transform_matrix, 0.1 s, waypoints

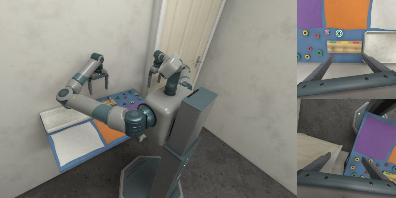R 401 -335 967, 0 0 -100, 0 100 0, 128. L 613 86 944, 0 0 -100, 0 100 0, 128. Base. Camera -275 640 1620, 48 -66 -57, -74 -66 14
right matrix: -1.000 0.000 -0.002 0.401 0.000 1.000 0.002 -0.335 0.002 0.002 -1.000 0.967; gripper: 0.128
left matrix: -1.000 -0.001 -0.002 0.613 -0.001 1.000 0.002 0.086 0.002 0.002 -1.000 0.944; gripper: 0.128
base: 0.000 0.000 0.000

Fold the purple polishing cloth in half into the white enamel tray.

right matrix: -1.000 -0.001 -0.001 0.403 -0.001 1.000 0.001 -0.336 0.001 0.001 -1.000 0.966
left matrix: -1.000 -0.001 -0.001 0.615 -0.001 1.000 0.001 0.086 0.001 0.001 -1.000 0.943
base: -0.029 0.008 -0.041
